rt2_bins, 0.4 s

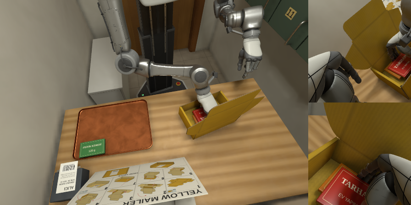R 545 53 42, 2 8 -100, 100 5 2, 86, tips 9 -5 134, 24 98 138, 7 96 136, -11 96 131. L 452 242 186, 19 -6 -98, -94 28 -20, 27, tips 14 -21 134, 16 -81 136, 6 -46 80, -11 -44 71. Base. Camera 807 -281 751, -52 11 -85, 32 94 -7

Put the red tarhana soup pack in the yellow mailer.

0 128 128 124 128 130 128 40 134 113 127 128 129 128 128 138 129 128 131 128 128 128 128 128 128 128 189 128 128 128 128 128 128 128 128 128 128 128 128 128 128 128
